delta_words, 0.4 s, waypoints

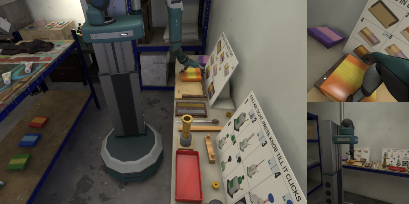R 223 691 1129, 3 97 23, 99 0 -11, 96, tips 15 -31 112, 21 123 113, 4 124 114. Base. Camera 735, -4 64 77, 100 6 0

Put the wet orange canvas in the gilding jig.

R left 3 up 25 tipaway 0t500495495i500505495m500505495 B500500500
